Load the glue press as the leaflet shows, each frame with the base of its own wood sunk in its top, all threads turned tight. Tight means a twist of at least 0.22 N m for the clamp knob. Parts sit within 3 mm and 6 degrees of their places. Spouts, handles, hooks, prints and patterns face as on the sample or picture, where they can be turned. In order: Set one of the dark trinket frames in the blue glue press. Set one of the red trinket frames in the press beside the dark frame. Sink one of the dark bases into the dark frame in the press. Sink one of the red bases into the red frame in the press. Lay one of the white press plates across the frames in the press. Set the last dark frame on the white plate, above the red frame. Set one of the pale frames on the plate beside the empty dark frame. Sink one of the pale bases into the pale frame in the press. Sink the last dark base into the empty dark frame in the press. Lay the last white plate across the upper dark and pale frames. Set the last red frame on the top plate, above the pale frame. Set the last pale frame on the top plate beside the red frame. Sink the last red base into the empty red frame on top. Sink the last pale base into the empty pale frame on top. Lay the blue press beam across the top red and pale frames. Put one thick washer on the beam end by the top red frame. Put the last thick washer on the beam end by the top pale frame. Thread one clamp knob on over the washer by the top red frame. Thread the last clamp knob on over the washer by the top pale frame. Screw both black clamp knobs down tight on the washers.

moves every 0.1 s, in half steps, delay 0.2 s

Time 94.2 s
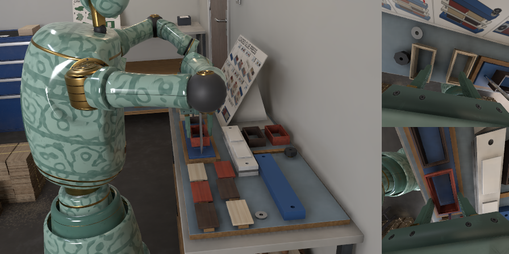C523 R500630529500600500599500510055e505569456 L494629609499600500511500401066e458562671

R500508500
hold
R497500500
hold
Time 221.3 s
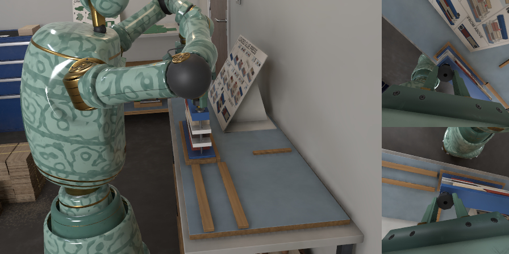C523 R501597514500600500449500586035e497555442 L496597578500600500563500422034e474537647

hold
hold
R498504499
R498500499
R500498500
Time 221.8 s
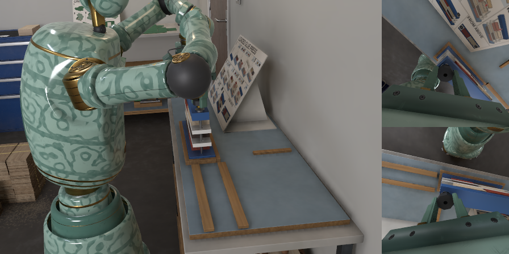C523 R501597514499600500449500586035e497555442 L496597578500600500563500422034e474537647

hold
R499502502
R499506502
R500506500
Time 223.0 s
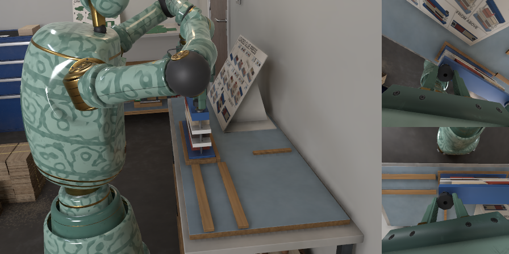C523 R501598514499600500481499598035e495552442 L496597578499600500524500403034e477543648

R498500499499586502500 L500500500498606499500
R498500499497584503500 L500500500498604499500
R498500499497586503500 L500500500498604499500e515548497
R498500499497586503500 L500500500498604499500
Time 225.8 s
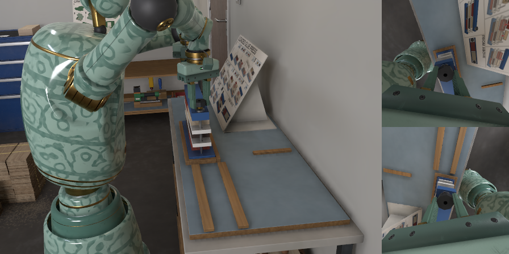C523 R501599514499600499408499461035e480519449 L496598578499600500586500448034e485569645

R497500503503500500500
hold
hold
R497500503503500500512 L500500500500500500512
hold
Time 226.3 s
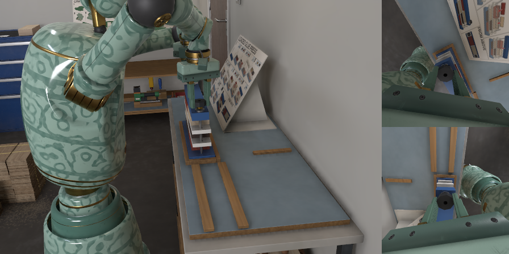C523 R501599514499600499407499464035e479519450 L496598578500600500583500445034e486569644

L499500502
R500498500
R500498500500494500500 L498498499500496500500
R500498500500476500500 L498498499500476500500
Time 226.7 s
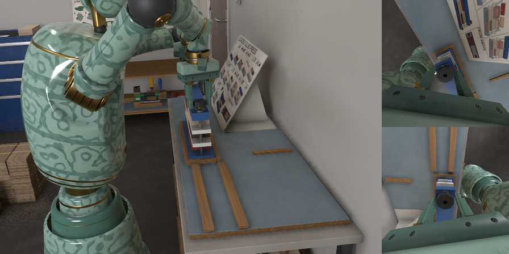C523 R501599514499600500407499464047e479519449 L496598578499600500583500444046e485569644

R500500500500452500500 L500500500500452500500
R498500499500424500500 L500500500500422500500
R498500499500402500500 L497498500500400500500
R498500499501394498500 L497498500500394500500
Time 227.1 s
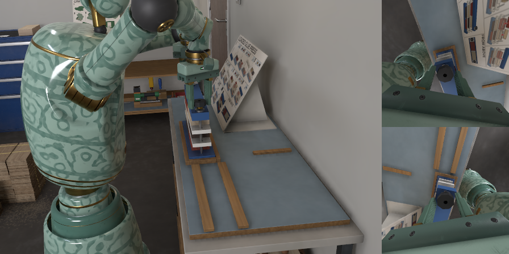C523 R501599514499600499426499433047e482523447 L497598578499600500598501478046e485565646

R498500499503392500500 L498500499500392500500
R498500499500390500500 L500500500499390502500
R500500500500392500500 L500498500499392502500
R500500500500390500500 L497498500500392500500
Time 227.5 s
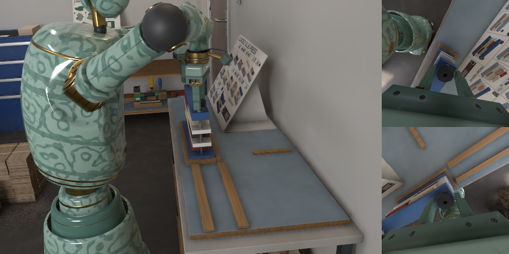C523 R501599514499600500510500400047e487533444 L496598578499600500576501565046e481555648

R498500499501392498500 L498498499500392500500
R498500499501392498500 L498498499500390500500
R500500500500390500500 L500498500502390501500
R499500502500390500500 L499500502502392501500
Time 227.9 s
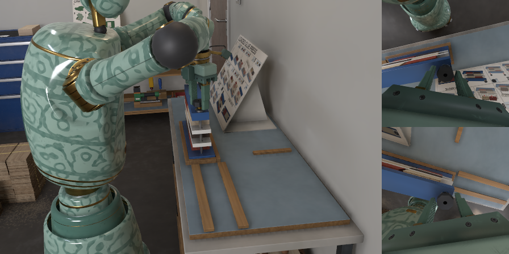C523 R501599514499600500573500432047e491541442 L496598578499600500513500599046e478545648

R497500500500392500500 L497500500500394500500
R498500499500392500500 L498498499500392500500
R498498499501390498500e516544503 L498498499502390501500
R498500499503390500500 L498500499502390501500
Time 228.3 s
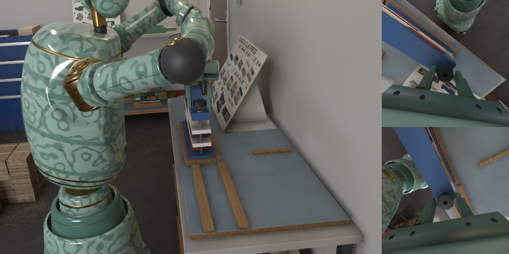C523 R501599514499600499600501509047e495549442 L496598578499600500435500576046e474536647

R498500499502390501500 L498500499500390500500
R500500500500390500500 L497498500500390500500
R497500500501392498500 L499498502502392501500
R497500500501392498500 L500498500502392501500e487476487
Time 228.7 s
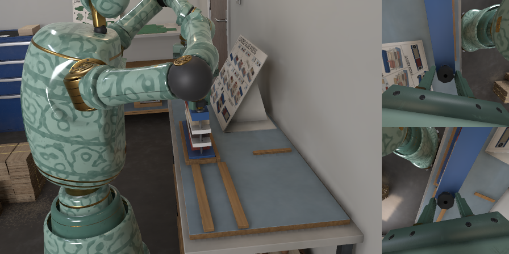C523 R501599514499600500559501581047e498558443 L496598578499600500400499502046e469526643

R498500499500392500500e508524506 L498498499500392500500e497496497
R500500500500392500500e503508503 L499500502500392500500e500502503
R499498502501392498500e500500500 L499500502500392500500e502502501
R497500500503390500500e500498500 L498500499502390501500e503500500
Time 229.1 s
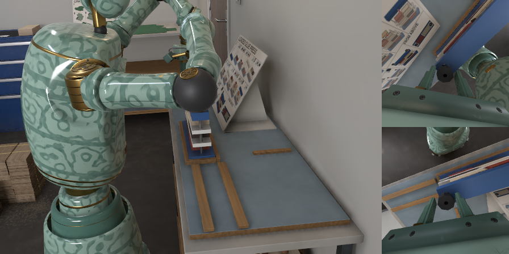C523 R501599514499600500481500598047e499563444 L496598578500600500431500428046e467523642

R498500499502390501500e498498499 L498498499500390503500e500498497
R500498500500392500500e500498500 L500498500500390500500e497496497
R500498500501392498500e500500500 L500500500500392500500e497498500
R497500500503390500500e498500499 L497500500500390500500e502502501
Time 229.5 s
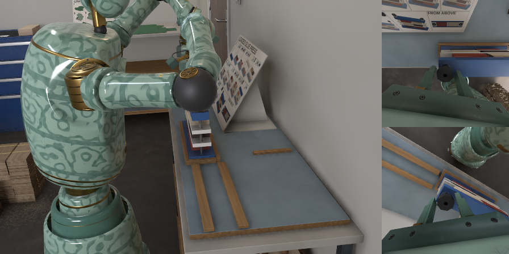C523 R501599514499600499414499551047e499563444 L497598578499600500508500400046e467523642

R498500499502394501500e500502500 L498498499502394501500e503504503
R500498500500412500500 L498498499502412501500
R500500500500438500500 L499500502500440500500
R498500499500468500500 L499498502500468500500
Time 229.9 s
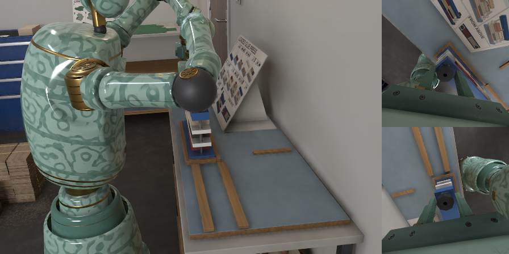C523 R501599514499600499403499477047e500564445 L496598578499600500575501434046e467522641

R497498500 L497498500500490500500
R499498502
L500500500
hold
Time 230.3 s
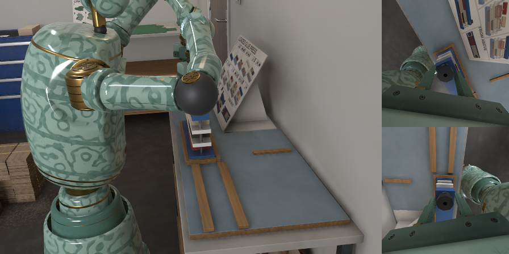C523 R501599514499600499407499463047e500565445 L496598578499600500584501445046e466520640

R498500499500500500477 L498500499500500500477
hold
hold
R497498500
R497498500500504500500 L498498499500504500500
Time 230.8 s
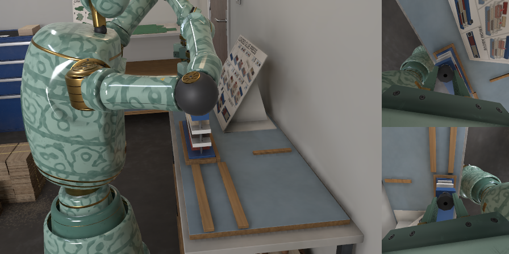C523 R501599514499600499407499463035e500566445 L496598578499600500584501445034e466520640

R497498500500524500500 L498498499500524500500
R497498500500548500500 L498498499498548499500
R497498500500576500500 L498498499498576499500
R497498500498598499500 L498498499498600499500
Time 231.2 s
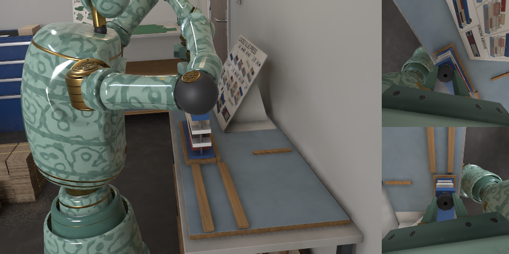C523 R501599514499600499403499476035e499564444 L496598578499600500576501435034e467523641

R499498502498608499500 L498498499498610499500
R499498502498608499500 L498498499498610499500
R500498500497608500500 L498498499497610497500
R500498500497608500500 L498498499496610499500
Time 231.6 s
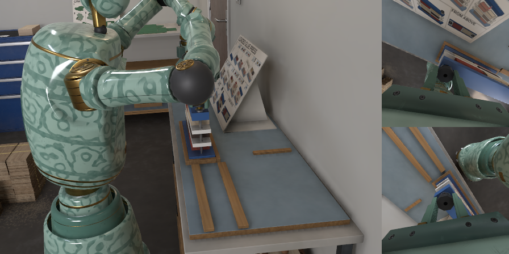C523 R501599514499600500418499557035e497556442 L496598578499600501501501400034e472532645

R500498500497610500500 L498498499496610499500e520554516
R500498500497610500500 L498498499496610499500
R500498500496608502500 L498498499497608500500
R498498499497610503500 L498498499497610500500
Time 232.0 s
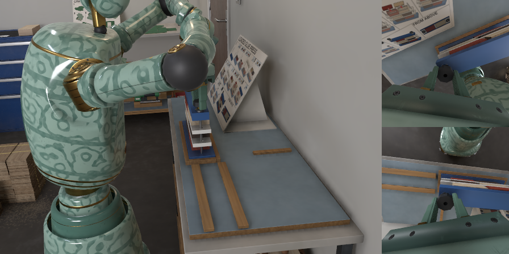C523 R501599514500600501476499597035e494547442 L496598578499600501434500425034e477542647

R498498499497610503500 L498496499497610500500
R498498499497608503500 L498496499497608500500e516550503
R498498499497610503500 L498496499497610500500
R497498497497610503500 L497496500497610500500
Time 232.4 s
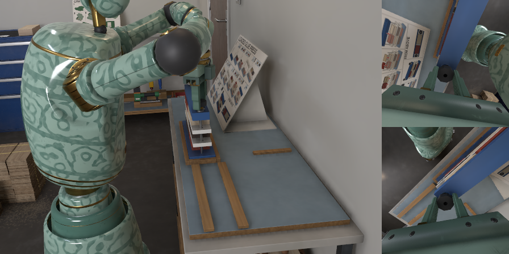C523 R501599515500600500565500576035e490539442 L496598578500600501400499509034e481552648

R497498497499608502500e478456511 L497496500497608500500
R496498499497608503500 L497496500497608500500
R496498499499610504500e484468510 L497498500499610502500e507530495
R496498499500608503500e493488502 L498498499499608502500e503512497
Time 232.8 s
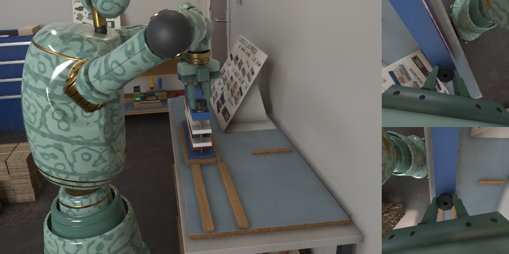C523 R501599514500600500599500513035e486530445 L496598578500600501433500574034e483561647

R494498498500608503500e497496500 L497496500500608500500e500502500
R494496498502608504500e498500499 L497496500500610500500e502500501
R496496499502610504500e498502499 L499496502500610503500e499494502
R496496499502610504500e500502497 L499496502502608501500e499492502
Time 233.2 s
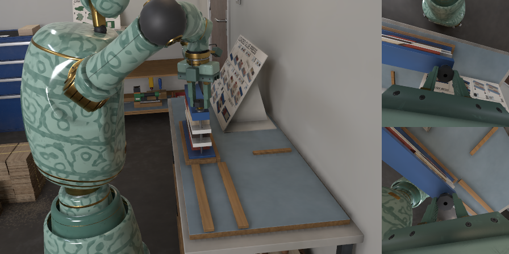C523 R501599514501600499569499428035e485527446 L496598578500600500520500598034e484564646

R496496499502610504500e501504496 L497496500500608500500e500494500
R494496501502608504500e502508494 L497496500500610500500e498496499
R494496501503608503500e501504496 L499496502500610500500e500496500
R496496502503610503500e493492499 L497496500500610500500e500498497
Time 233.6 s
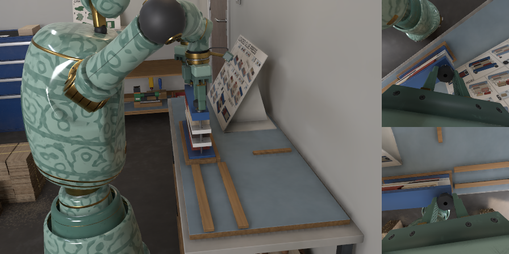C523 R501599514500600498503498400035e485527446 L496598578500600499580501560034e484563647

R496496502503610503500 L497496500500610500500e504508495
R496496502503606503500 L497496500501606498500
R496496502502586501500 L498496499501586498500
R497496503502560501500 L500496500500562500500
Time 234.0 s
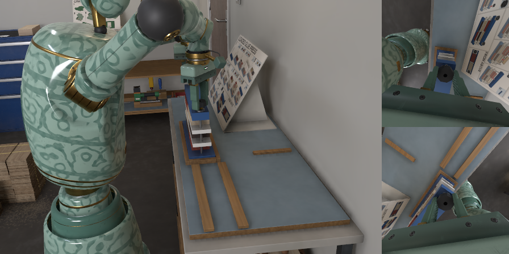C523 R501599514499600498428499431035e482522448 L496598578499600500598501481034e485566646

R497496503503532500500 L500496500500534500500
R497496503503510500500
hold
hold
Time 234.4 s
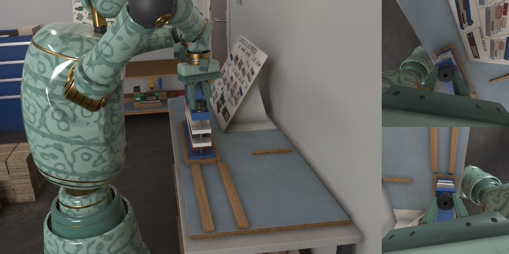C523 R501599514499600499407499464035e479519450 L496598578499600500583501444034e485569645

R497496503503498500512 L497496500501498498512
hold
hold
L500500500500500500500
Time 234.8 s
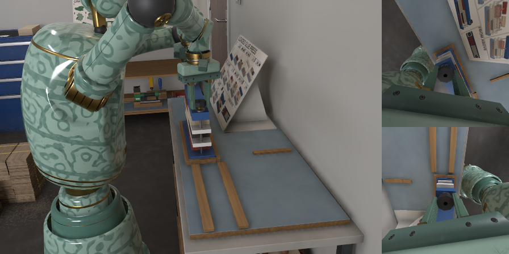C523 R501599514499600499407499464046e479519450 L496598578499600500583501445046e485568645

R500500500500488500500 L500500500500488500500
R497498500500466500500 L500500500500466500500
R497498500500436500500 L497498500500438500500
R498500499500410500500 L497498500500410500500
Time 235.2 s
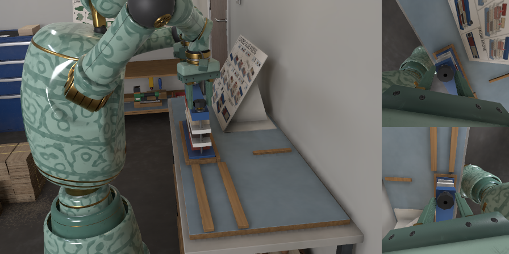C523 R501599514499600500410499457047e480520449 L496598578499600500587501451046e485567645

R500500500501396498500 L498498499500394500500
R498500499501392498500 L498498499500392500500
R498500499500390500500 L500498500500390500500
R498500499500390500500 L500498500500392500500
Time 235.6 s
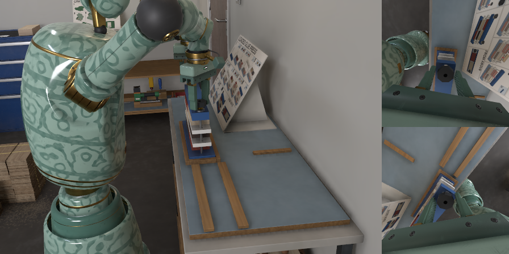C523 R501599514499600500458500409047e485529445 L496598578499600500598501518046e482558647

R500500500500392500500 L498498499500392500500
R498500499500392500500 L498498499500392500500
R498498499501392498500 L497500500500392500500
R498498499501390498500 L497500500500390500500
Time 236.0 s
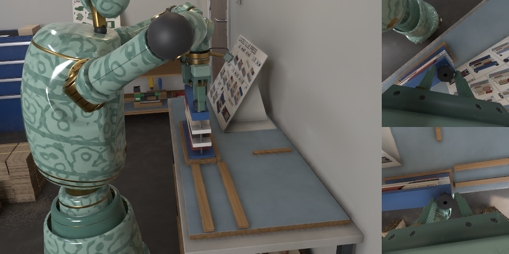C523 R501599514499600499549500413047e490538443 L496598578499600500544500590046e479548648

R498500499500390500500 L498498499500390500500
R499500502500390500500 L500498500500390500500
R499500502500392500500 L500498500500392500500
R498500499500392500500 L497498500502392501500
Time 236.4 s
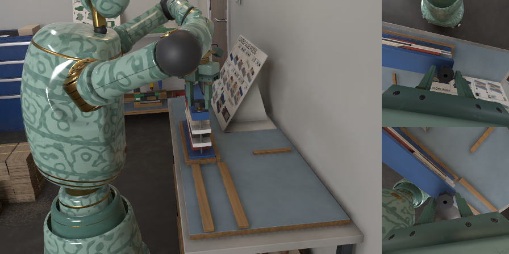C523 R501599514499600500595501469047e493546442 L496598578499600500471500596046e475538647

R498500499502392501500 L497498500500392503500
R498500499503392500500e515546504 L498498499500392500500
R498500499501390498500 L500500500500390500500
R498500499501390498500 L499500502502390501500
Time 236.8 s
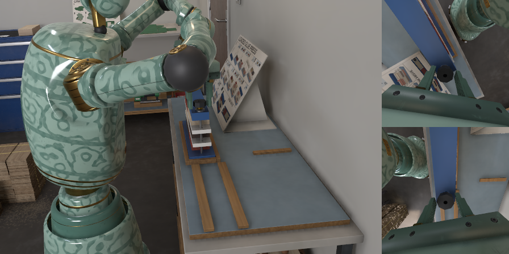C523 R501599514499600500587501549047e496555442 L496598578499600500410499543046e471529645

R499500502500390500500 L498498499502390501500e486472486
R499500502500390500500 L498498499500390500500e495492496
R499500502500392500500e506518505 L499500502500392500500e499500502
R498498499501392498500e500502500 L499500502502390501500e502502501
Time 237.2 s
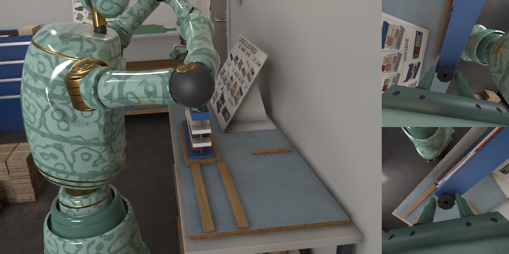C523 R501599514499600500522501598047e499563444 L496598578499600500408499462046e468523642

R498498499503392500500e498498499 L498498499502392501500e501500498
R498500499502390501500e498498499 L498498499500392500500e498496499
R500500500500392500500e500498500 L500498500500392500500e497496500
R499498502501392498500e500500500 L497498500500392500500e500500500
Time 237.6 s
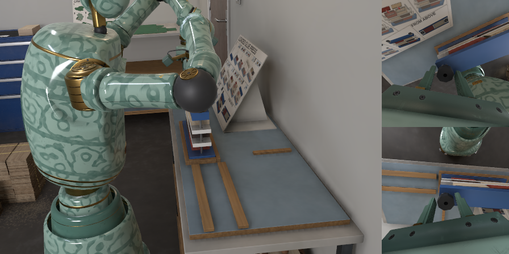C523 R501599514499600500442500581047e499563444 L496598578499600500467500406046e468523642

R497498500503392500500e500500500 L498500499502390501500e502502501
R498500499502390501500e498500499 L500500500502390501500e502502501
R500500500500402500500e500502500 L500500500500404500500e495494496
R499498502500426500500 L497498500500426500500
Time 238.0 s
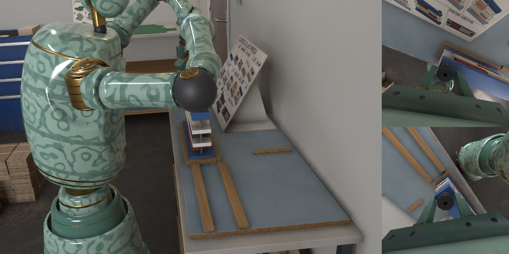C523 R501599514499600500401499512047e499563444 L496598578499600500548501412046e468523641

R497498500500454500500 L497498500500452500500
R498498499500480500500 L500498500500480500500
hold
hold
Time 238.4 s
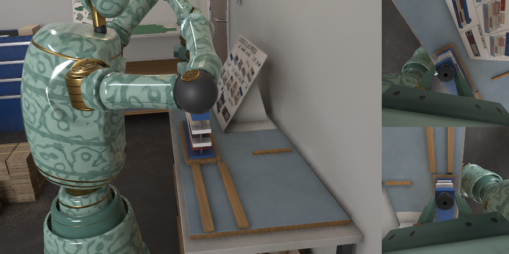C523 R501599514499600499407499464047e500565445 L496598578499600500583501445046e466520640

R500500500500500500477 L498500499500500500477
hold
hold
hold
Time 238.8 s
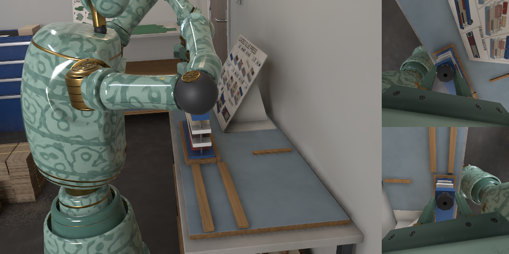C523 R501599514499600499407499463035e500565445 L496598578499600500584501445034e466520640

R497500500500504500500 L497500500500504500500
R497500500500524500500 L497498500500524500500
R497500500500548500500 L498498499498548499500
R497500500500576500500 L498498499498576499500
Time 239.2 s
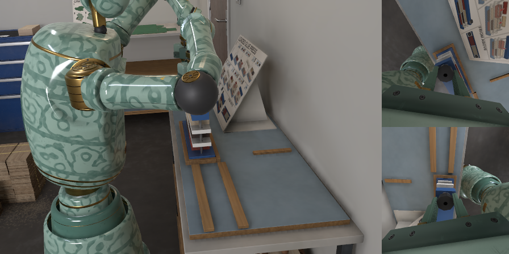C523 R501599514499600499406499467035e500564445 L496598578499600500581501442034e466521640

R497498500500598500500 L498498499498598499500
R499498502500608500500 L498498499498608499500
R500498500498610499500 L498498499498612499500
R500498500497610500500 L498498499498612499500
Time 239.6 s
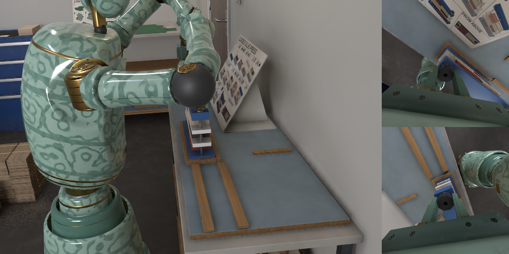C523 R501599514499600500404499528035e497557443 L496598578499600501533501406034e471529644

R500498500497608500500 L498498499496608499500
R500498500497608500500 L498498499496608499500
R500498500497610500500 L498498499497610500500
R500498500499610502500 L498498499497610500500
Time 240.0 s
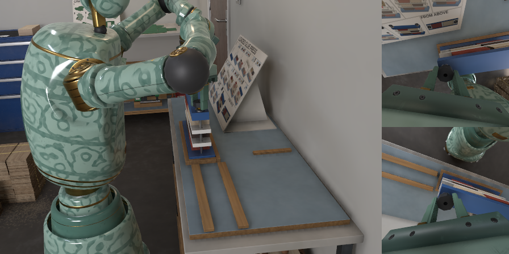C523 R501599514499600500457499590035e494549442 L496598578499600501451501413034e475538647

R500498500497610503500 L498498499497610500500e518554509
R500498500497608503500 L498498499497608500500
R498498499499608502500 L498498499497608500500
R498498499499610502500 L498498499497608500500
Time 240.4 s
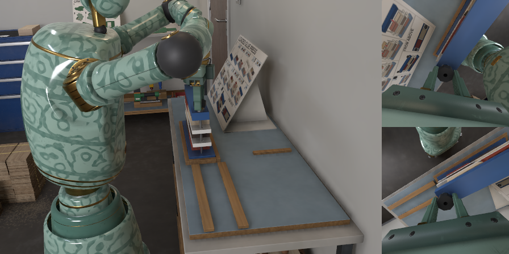C523 R501599515500600500538500592035e491541442 L496598578500600501402500478034e479549648

R498498499497608503500 L498498499497608500500
R498498499499608504500e478456511 L498498499499610502500e517552495
R497498497499610504500 L498498499499610502500
R497498497497610503500e484470510 L498498499499610502500e509532495
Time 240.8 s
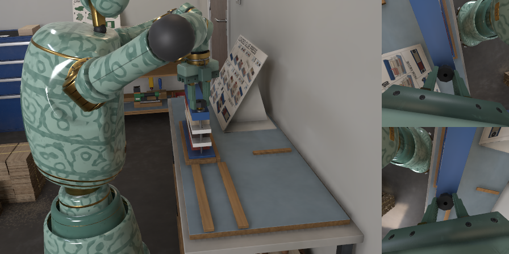C523 R501599515500600500597500524035e487532444 L496598578500600501425500566034e483559647

R497498497499610504500e495490503 L498498499499610502500e501512498
R497498497500610503500e500500500 L497498500499610502500e500504500
R496498499500608503500e500500500 L497498500500608500500e500502500
R496498499500608503500e501502498 L497498500500608500500e500500500
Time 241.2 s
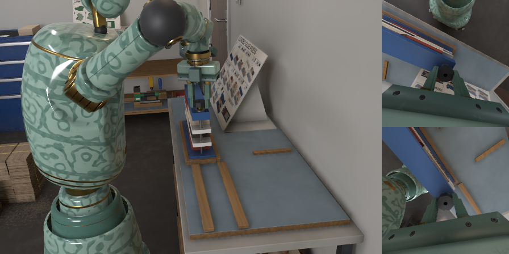C523 R501599514500600500588499452035e485528445 L497598578500600500489500599034e484563647

R496498499502610504500e500502497 L499498502502610501500e500498500
R496498499502610504500e500502497 L499498502502610501500e501498498
R496498499502608504500e501506496 L499498502502608501500e500494500
R496498499502608504500e502508494 L499498502502608501500e500492500
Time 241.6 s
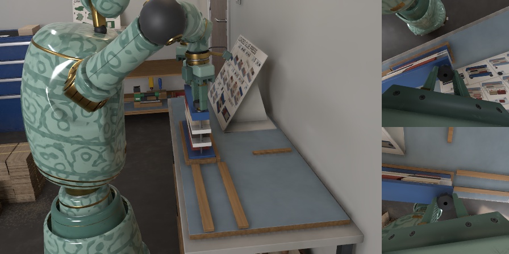C523 R501599514501600499513498401035e485527446 L496599578500600499574501568034e484564647

R494498501503610503500 L499498502501610498500e501498496
R496498502503610503500 L499496502501610498500
R496498502503606503500e489484504 L499496502501606498500
R496498502503584503500 L500496500501586498500
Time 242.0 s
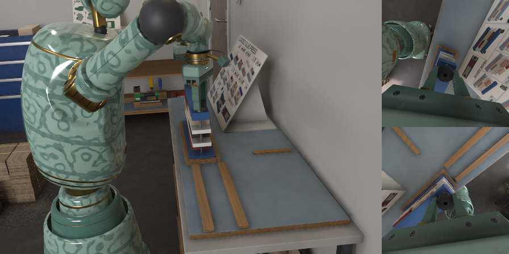C523 R501599514500600498443499418035e483523448 L496599578499600499600501501034e484566646

R496496502503560503500 L502496501501562498500
R497496503503532500500 L500496500501532498500
R497496503503510500500
hold
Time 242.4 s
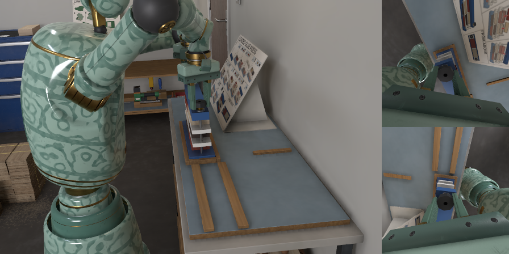C523 R501599514499600499408499462035e481521449 L496599578498600500584501446034e486570644

R497496503503500500500
hold
R497496503503498500512 L500496503501500498512
hold
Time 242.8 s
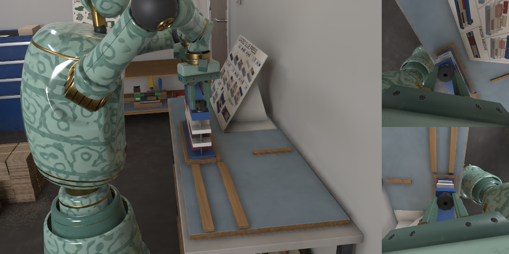C523 R501599514499600499407499464035e481521449 L496599578499600500583501445034e486570644

hold
L498500499500498500500
R499500502500496500500 L498500499500494500500
R499500502500476500500 L498500499500476500500
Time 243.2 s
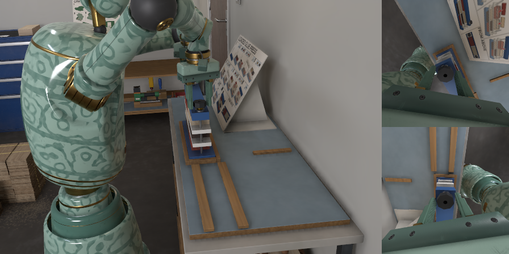C523 R501599514499600500407499463047e481521448 L496598578499600500583501445046e485570644

R498500499500452500500 L498500499500452500500
R498500499500424500500 L498498499500424500500
R498498499500402500500 L497498500500402500500
R498498499501394498500 L499498502500392500500
